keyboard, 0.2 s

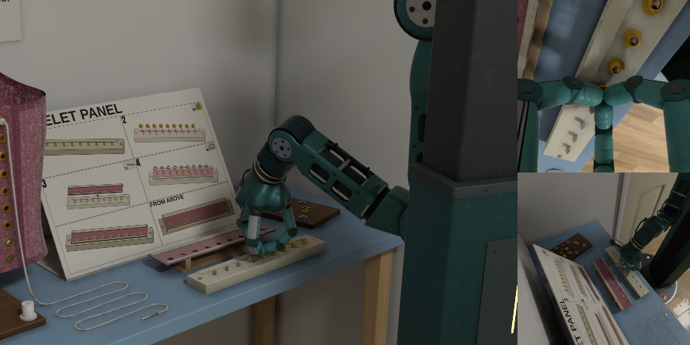R 21 612 1446, 0 100 0, 64 0 -77, 3, tips 0 -10 136, 8 5 137, -9 5 137. Base. Camera 1391, 1 30 95, 100 -3 0

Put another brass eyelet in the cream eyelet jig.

> f4 x3 thumb 0 -3 3 index 4 3 3 middle -4 3 3
